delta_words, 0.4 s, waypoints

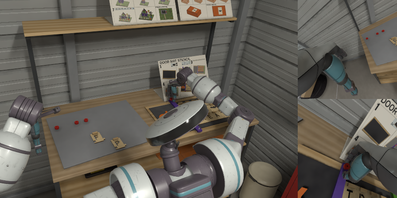R 223 966 1589, 3 100 -8, -34 9 94, 31, tips 21 32 153, 30 84 154, 6 84 154. L -431 719 796, -1 100 0, 66 0 -75, 119, tips 21 14 152, 30 -130 154, 6 -130 154. Base. Camera 1021, 3 53 85, 100 -6 0

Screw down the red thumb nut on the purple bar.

R right 26 up 1 near 10 tipaway 0 close 1t500500500i500499500m500500500 L right 1 B500500500
